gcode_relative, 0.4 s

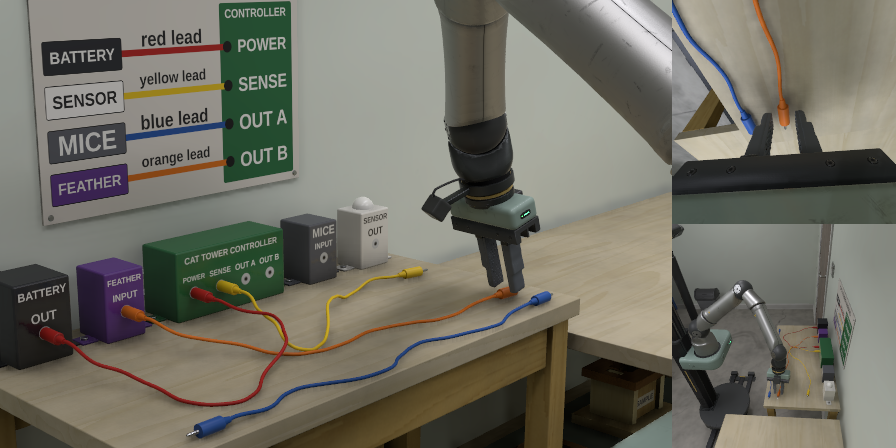R 524 -273 26, -3 -29 -96, 99 -11 0, 26. Base. Camera -251 847 419, 68 -70 -23, -72 -70 0

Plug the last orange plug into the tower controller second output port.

G91 G1 X0.0 Y0.1 Z-9.8
